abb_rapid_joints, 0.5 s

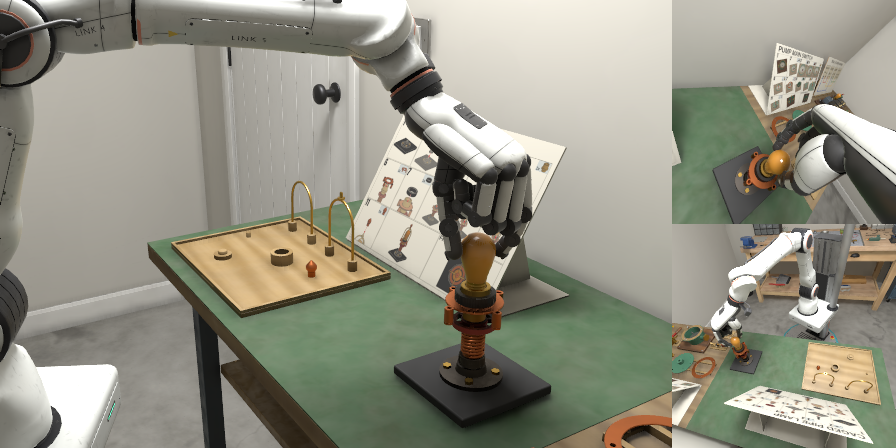R joints -5 11 85 -43 66 28, 699 -2 207, -1 1 -100, 85 -53 -1, 14, tips 4 42 177, 39 92 178, 9 63 98, -14 59 88, -30 58 79. Torso joints 364. Camera 477 -853 554, 5 94 -35, 100 -6 -1
MoveAbsJ [-5.3,10.9,85.1,-43.3,65.9,28.4], vmax, fine, tool0;
g_MoveTo 13.7;
Set_thumb [4.0,42.4,176.6];
Set_index [39.3,91.6,178.2];
Set_middle [8.9,63.0,98.1];
Set_ring [-13.8,58.5,87.7];
Set_little [-30.4,58.2,79.1];
Set_torso [363.7];

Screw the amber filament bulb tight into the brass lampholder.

MoveAbsJ [-5.3,10.9,85.1,-43.3,66.0,28.4], vmax, fine, tool0;
g_MoveTo 7.2;
Set_thumb [22.7,40.6,175.7];
Set_index [22.1,92.6,176.8];
Set_middle [8.9,63.0,97.4];
Set_ring [-13.9,58.5,87.9];
Set_little [-30.0,58.2,79.1];
